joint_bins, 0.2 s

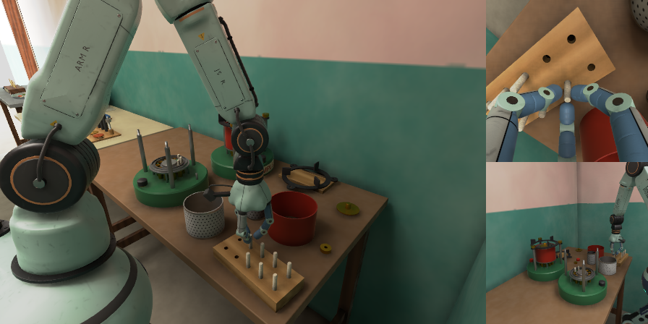R joints 46 17 134 17 23 -64, 210 -250 74, 0 0 -100, 100 5 0, 13, tips 0 -15 147, 12 7 147, -13 8 147. Torso joints 239. Base. Camera -246 -485 506, 79 44 -43, 48 -88 -2

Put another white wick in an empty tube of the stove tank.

128 129 128 129 127 127 0 128 129 128 126 127 128 130 127 128 128 128 128 128
